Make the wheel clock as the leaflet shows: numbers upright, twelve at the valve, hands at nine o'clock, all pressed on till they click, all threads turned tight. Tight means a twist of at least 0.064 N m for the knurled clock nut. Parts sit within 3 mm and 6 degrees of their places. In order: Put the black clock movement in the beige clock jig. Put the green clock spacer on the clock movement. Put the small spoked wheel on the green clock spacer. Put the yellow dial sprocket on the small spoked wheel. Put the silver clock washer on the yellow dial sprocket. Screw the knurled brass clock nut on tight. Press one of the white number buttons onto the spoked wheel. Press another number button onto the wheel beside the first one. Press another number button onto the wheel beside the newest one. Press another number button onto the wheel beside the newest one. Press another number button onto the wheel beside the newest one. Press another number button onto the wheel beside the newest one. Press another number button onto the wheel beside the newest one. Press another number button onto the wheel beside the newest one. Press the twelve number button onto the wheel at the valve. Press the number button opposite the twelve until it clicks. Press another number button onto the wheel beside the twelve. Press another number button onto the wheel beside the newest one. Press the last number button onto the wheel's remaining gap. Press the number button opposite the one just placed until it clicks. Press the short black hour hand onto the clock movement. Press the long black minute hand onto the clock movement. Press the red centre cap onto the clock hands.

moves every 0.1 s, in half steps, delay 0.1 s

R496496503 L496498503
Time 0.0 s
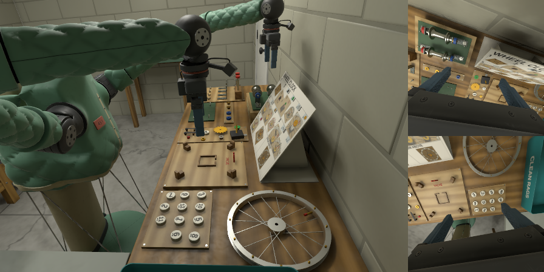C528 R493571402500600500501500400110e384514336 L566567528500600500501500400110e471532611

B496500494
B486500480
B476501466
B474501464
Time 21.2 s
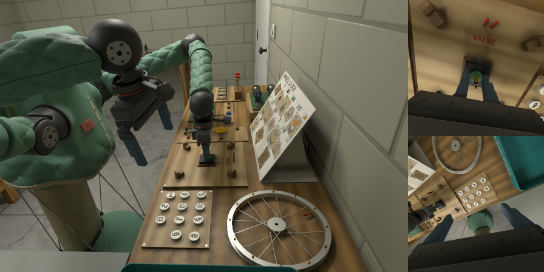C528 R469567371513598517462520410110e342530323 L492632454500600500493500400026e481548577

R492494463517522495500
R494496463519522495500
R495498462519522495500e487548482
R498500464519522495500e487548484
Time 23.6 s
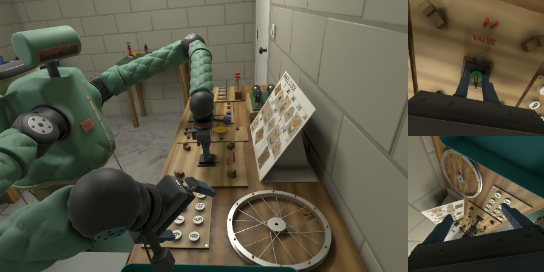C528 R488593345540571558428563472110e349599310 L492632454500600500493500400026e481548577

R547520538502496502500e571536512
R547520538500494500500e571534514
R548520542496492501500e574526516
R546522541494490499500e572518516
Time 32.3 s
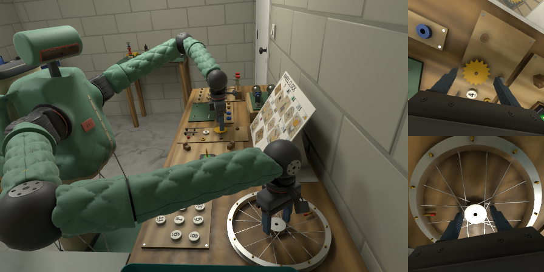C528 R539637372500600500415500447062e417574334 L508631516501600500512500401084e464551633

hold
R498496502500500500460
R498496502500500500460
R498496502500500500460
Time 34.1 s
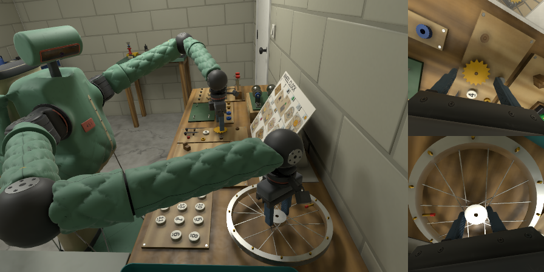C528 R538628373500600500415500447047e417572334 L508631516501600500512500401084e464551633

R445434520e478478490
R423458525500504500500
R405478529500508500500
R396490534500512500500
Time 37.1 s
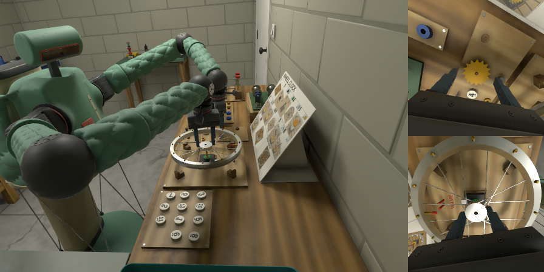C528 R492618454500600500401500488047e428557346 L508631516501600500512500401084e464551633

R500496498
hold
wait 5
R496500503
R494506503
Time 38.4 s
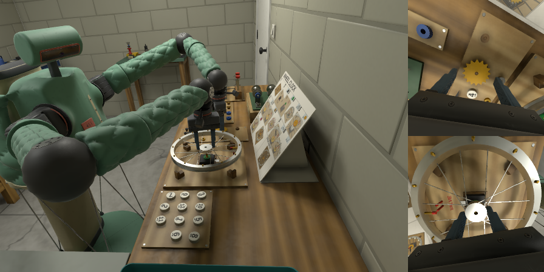C528 R492621454500600500401500488047e428559345 L508631516501600500512500401084e464551632

hold
hold
hold
R498502502
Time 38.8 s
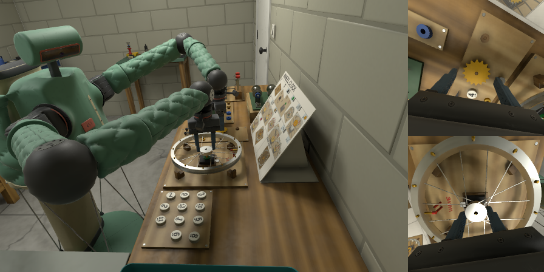C528 R492623454500600500401500488047e428560345 L508631516501600500512500401084e464551632

R498510502
R498518502e512510508
R498520502e512510508
R496514503e509510505
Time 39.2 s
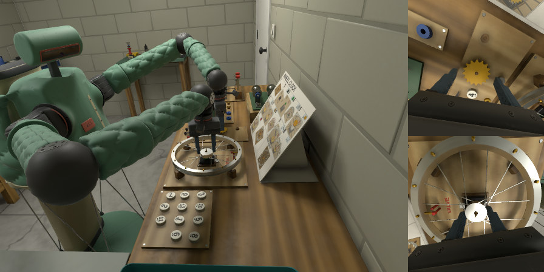C528 R492627454500600500401500488047e429561345 L508631516501600500512500401084e464551632

R496508501
hold
R498500500
hold
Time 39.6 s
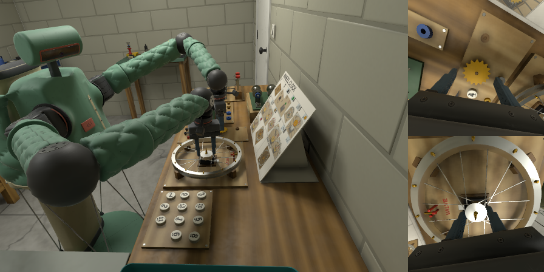C528 R492628454500600500401500488047e429562345 L508631516501600500512500401084e464551632

hold
R498496500
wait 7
R498496500500500500515 L498508500
L496520499
R498486500 L496524499
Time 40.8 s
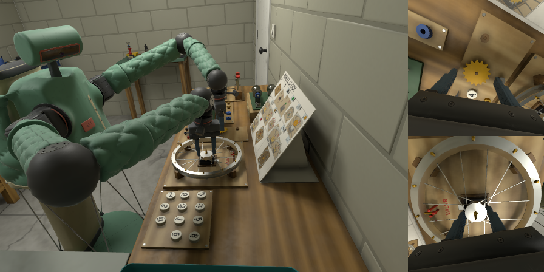C528 R492628454500600500401500488047e429562345 L508631516501600500512500401084e464552632

R498472500 L498516498500500500460
R495444497 L498508500500500500460
R492422489500498500500 L498502500500500500460
R486418466498488500500e473474484 L498498500500500500460
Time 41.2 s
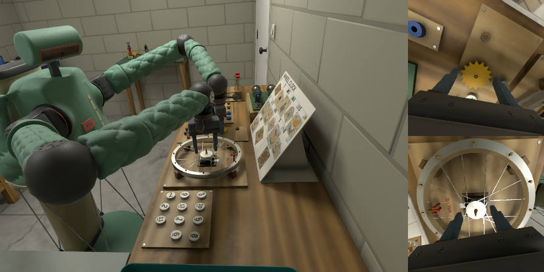C528 R492623454500600500401500488062e428560345 L508635516500600500512500401069e465554632

R478432443500476500500 L498498500500500500490
R467458416500462500500 L498498500500500500490
R460478395500446500500 L498498500500500500490
R459494389500436500500e416536435
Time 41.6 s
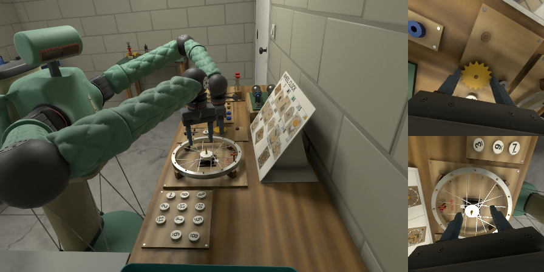C528 R488609442500600500404500472062e417557337 L508635516500600500512500401067e465554632

R458498387498430500500e412536440
R456498386498424500500e407538443
R456498386498422500500e406544447
R456496386500424500500e405544454
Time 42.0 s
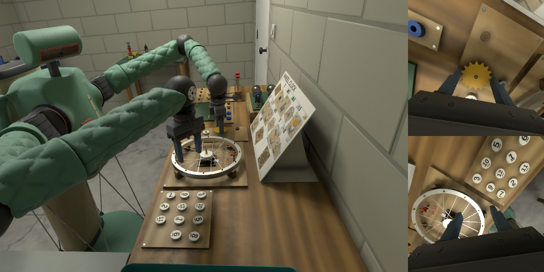C528 R479609419500600500429500430062e397564324 L508635515500600500512500401067e465554632

R457496392498430500500e410536463
R459496389498436500500
R459496393498444500500
R466498408500460502500
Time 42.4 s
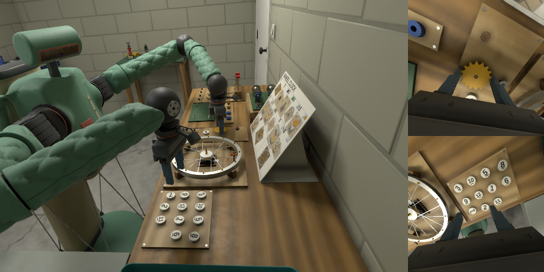C528 R470609395501600500472500404062e375573314 L508635516500600500512500401067e465554632

R471498428498476502500
R482496452498490500500
R487496472
R494496487
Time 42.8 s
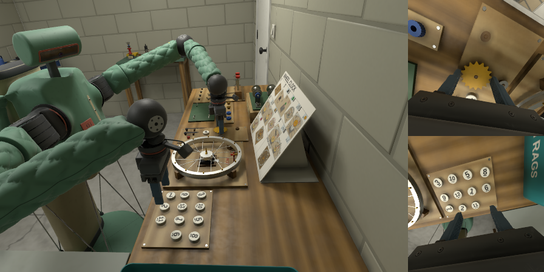C528 R464609379500600500492500400062e361579311 L508635515500600500512500401067e465554632

hold
hold
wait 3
R499496504 L498498502
hold
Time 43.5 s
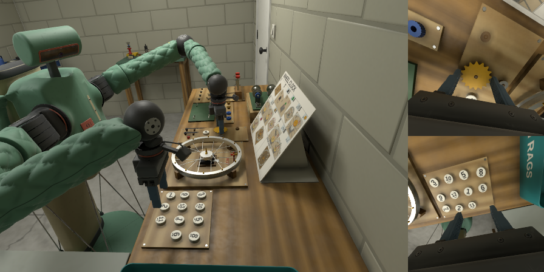C528 R463609377500600500492500400062e359579311 L508635516500600500512500401067e465554632

R499496504
hold
hold
L498484502
L498468500
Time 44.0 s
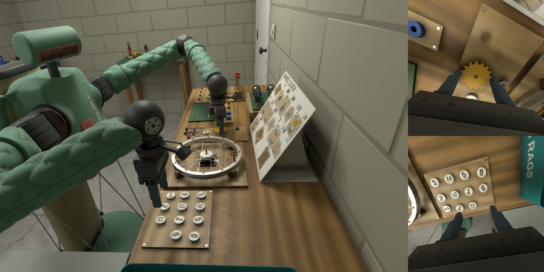C528 R464609377500600500492500400062e359579311 L508635516500600500512500401067e465554632

L496440490e501474484
L492422477e503462473
L483424446e516464451
L476446419e528470428
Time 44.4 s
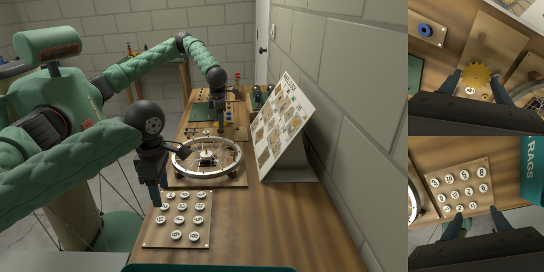C528 R464609377500600500492500400062e359579311 L507625513500600500512500401067e464549631

L472470397
L470488387
L467498382e542494391
L467498382e537492384
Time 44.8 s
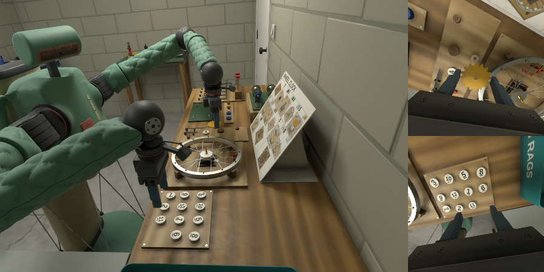C528 R464609377500600500492500400062e360579311 L502618493500600500512500401067e470543614

L466496384e533494385
L466496384e530500383
L470496400e523502397
L475500417e517506410
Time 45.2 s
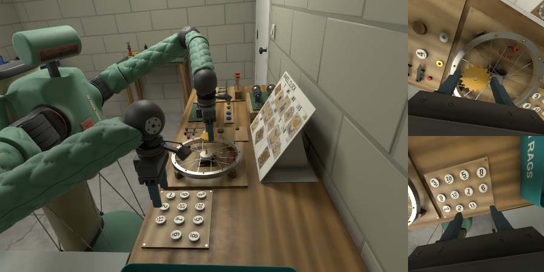C528 R464609377500600500492500400062e360579311 L495618468500600501512501401067e476540591

L484504444
L491508471
L494506491
L496502499
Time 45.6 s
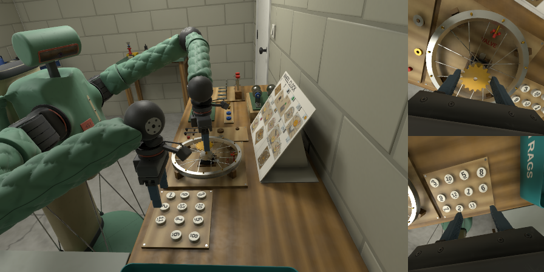C528 R464609377500600500492500400062e360579311 L492620455500600500512500401067e478540579

L498500500
hold
hold
hold
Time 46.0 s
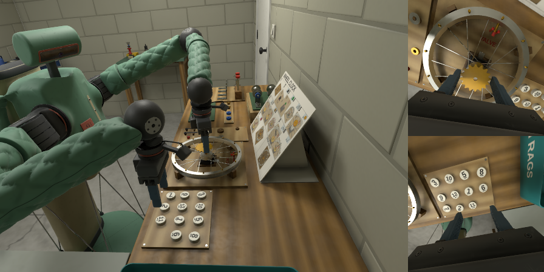C528 R464609377500600500492500400062e360579311 L492620454500600500512500401067e478541578

hold
hold
hold
L499496504
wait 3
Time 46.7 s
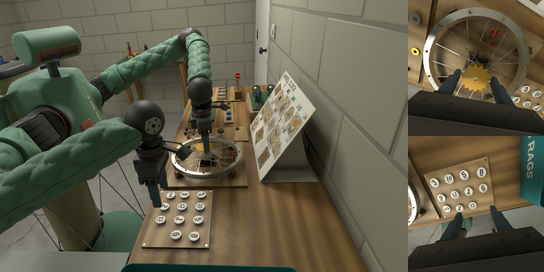C528 R464609377500600500492500400062e360579311 L492620454500600500512500401067e478541578

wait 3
L502500502
L507504503500502500500
L507514503
L503520504
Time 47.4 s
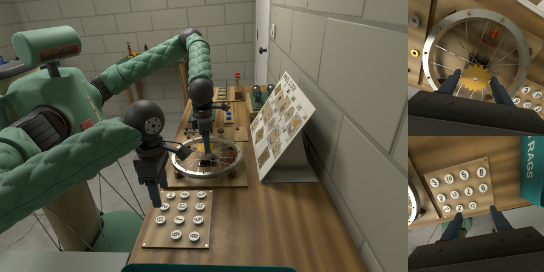C528 R464609377500600500492500400062e360579311 L493621454500600500511500401067e479541578

L498520502
L498514502
hold
L496500503
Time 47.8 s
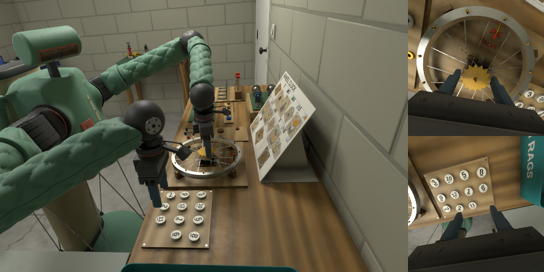C528 R464609377500600500492500400062e360579311 L493626455500600500511500401067e480544578

hold
hold
L498502502
L498506502
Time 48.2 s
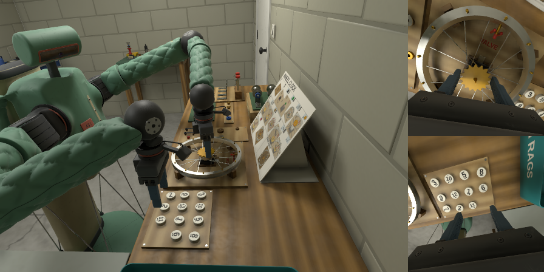C528 R464609377500600500492500400062e360579311 L493626455500600500511500401067e480544578

L498508502
L498506502
hold
hold
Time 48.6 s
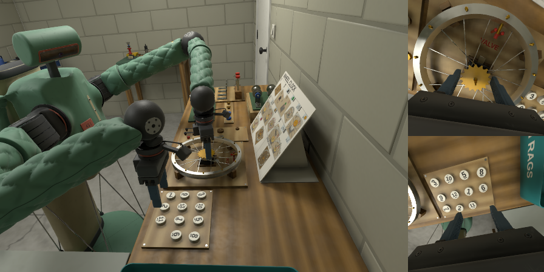C528 R464609377500600500492500400062e360579311 L493628455500600500511500401067e480545578

hold
L498498502500500500517
hold
hold
hold
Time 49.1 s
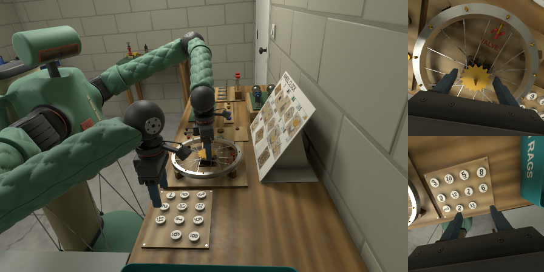C528 R464609377500600500492500400062e360579311 L493628455500600500511500401084e480545578

L496490501
L496480501
L499464508e495486497
L506452521500502500500
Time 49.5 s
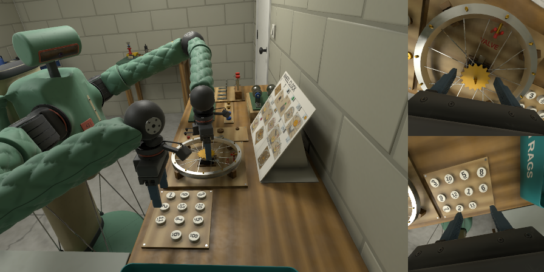C528 R464609377500600500492500400062e360579311 L493626454500600500511500401084e480545578

L511454543500504500460
L521472572500508500460
L529488596500512500460e491514577
L533496606500514500475e488516583
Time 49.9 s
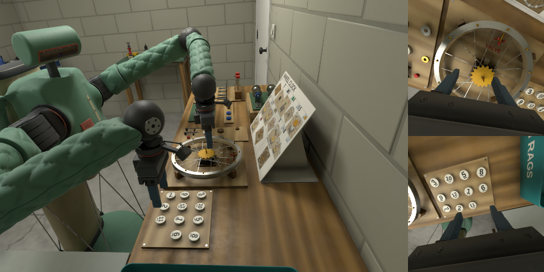C528 R464609377500600500492500400062e360579311 L496619463500600500508500400063e477542587

L535496610500514500500e485518588
L533498608500516500500e482522584
L532504600500514500500e483526576
L525514585500510500500e488530559
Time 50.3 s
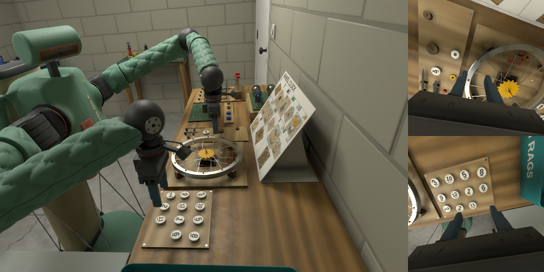C528 R464609377500600500492500400062e360579311 L503619485500600500497500400038e473544607

L519528562e495528539
L511546541502502500500
L503546520
L499534508
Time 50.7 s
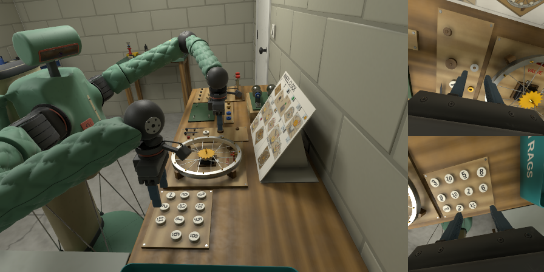C528 R464609377500600500492500400062e359579311 L508625498500600500492500400038e471549618

L498518502
L498508500
L498502502
hold
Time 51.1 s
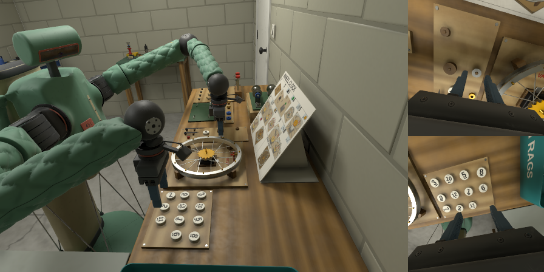C528 R464609377500600500492500400062e359579311 L508630499500600501492501400038e472552618

L498498502
hold
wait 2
L498508500
L496518501
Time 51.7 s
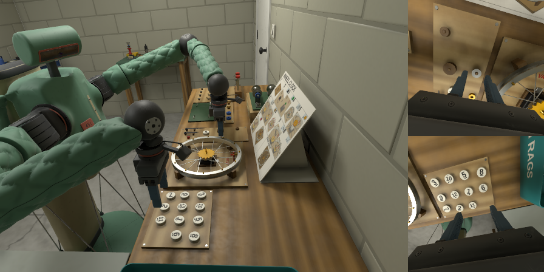C528 R464609377500600500492500400062e360579311 L508631499500600501492501400038e472552618

L496522501
L498516500
L498510502
Le505504491
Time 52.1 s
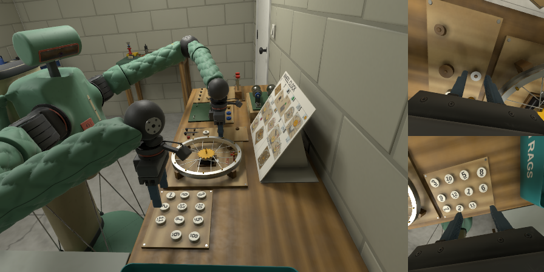C528 R464609377500600500492500400062e360579311 L508635499500600501492501400038e473554618

L498498502
L498498500498500500462
hold
hold
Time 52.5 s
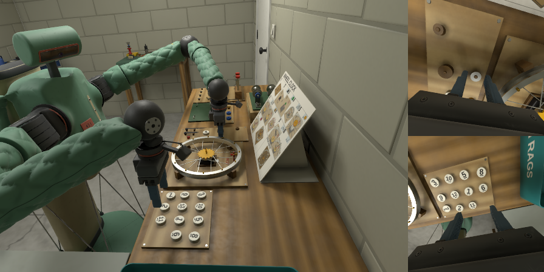C528 R464609377500600500492500400062e360579311 L508636499500600500492500400038e472554618

L498496502
hold
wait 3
L498484502
L498466502
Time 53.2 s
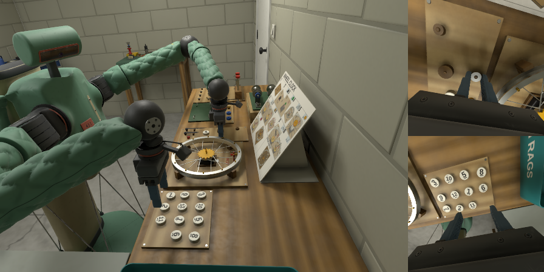C528 R464609377500600500492500400062e360579311 L508635499500600500492500400023e472554618

L495438497
L492422487e497462480
L484424464e505462459
L475446437e516472438
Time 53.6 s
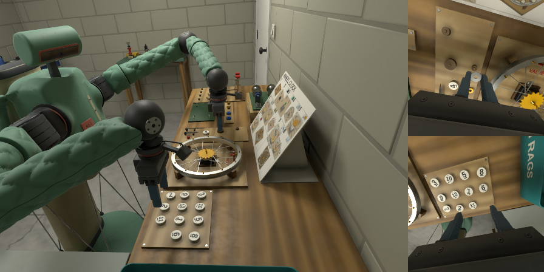C528 R464609377500600500492500400062e359579311 L507623497500600500492500400023e471549617

L466472410
L461488391
L456498386e532496389
L454498388e525492388
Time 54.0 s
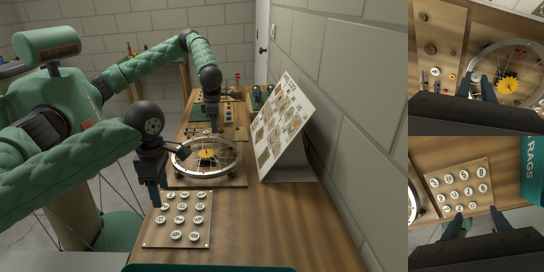C528 R464609377500600500492500400062e360579311 L500618477500600500492500400023e475544603

L461496403500500498500
L466498419
L478504445
L487510470
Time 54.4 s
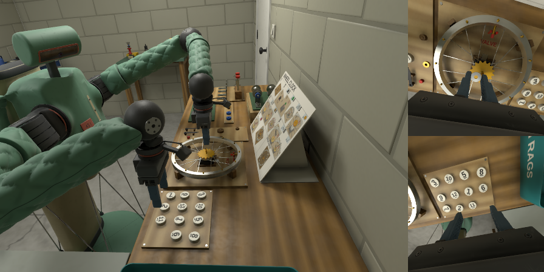C528 R464609377500600500492500400062e360579311 L493618457501600501492501400023e478541583

L494508489
L496504499
hold
hold
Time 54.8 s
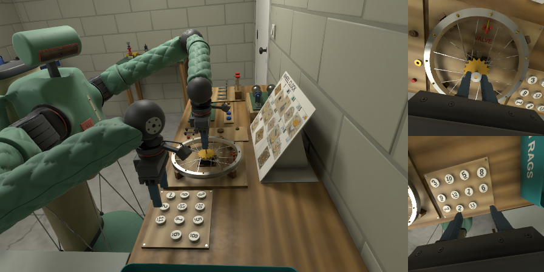C528 R464609377500600500492500400062e360579311 L492620455500600500493500400023e479543579

hold
hold
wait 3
L498504502
L498510502
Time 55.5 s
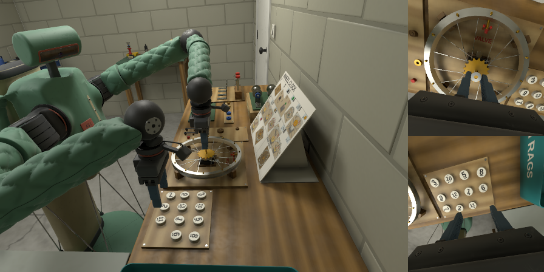C528 R464609377500600500492500400062e360579311 L492620455500600500492500400023e479543579

L498518502
L498520502
L498518502e506514489
L498512502e504508489
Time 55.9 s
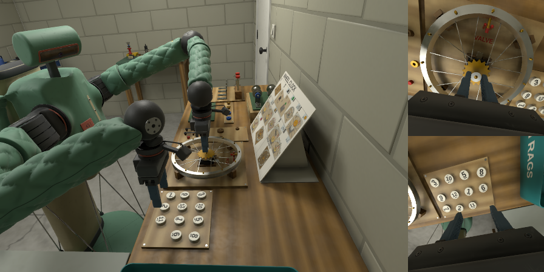C528 R464609377500600500492500400062e360579311 L492624455500600500492500400023e480545579

L498504500
hold
hold
hold
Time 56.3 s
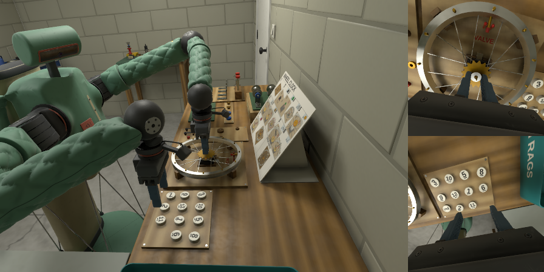C528 R464609377500600500492500400062e360579311 L492626454501600500492500400023e480545578

L496504503
L496506503
L496506503
L496506503
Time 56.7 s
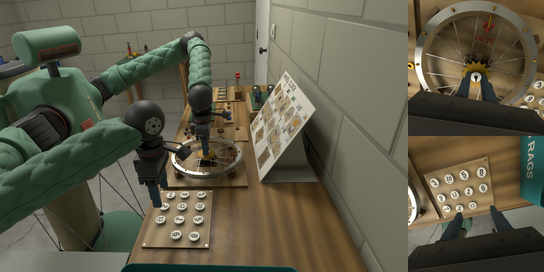C528 R464609377500600500492500400062e360579311 L492627454501600500492500400023e480545578

hold
hold
L498498502500500500500
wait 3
L498498502500500500515
hold
hold
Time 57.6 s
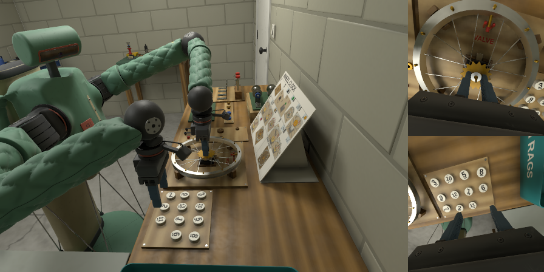C528 R464609377500600500492500400062e360579311 L492627454501600500492500400023e480546578

hold
L498496502
L496488503
L496478503
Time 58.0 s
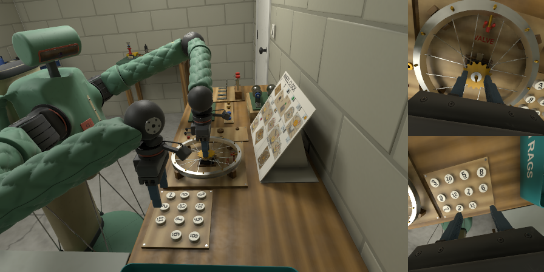C528 R464609377500600500492500400062e360579311 L492627454501600500492500400038e480546578

L496462513500498500500
L497452527500496500500
L493458556500490500500e487484545
L490478585500482500500e484488570
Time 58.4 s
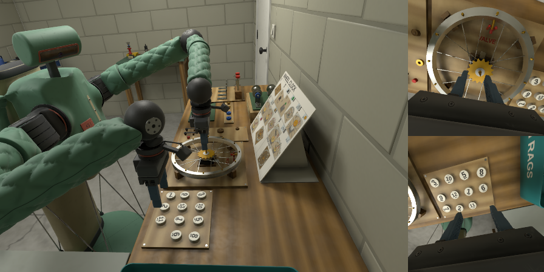C528 R464609377500600500492500400062e360579311 L491620458501600500494500400038e479543581

L490492605498474500500e481496589
L489496614500468500500e476498596
L488498616500466500500e470498597
L487500610500468502500e469504591
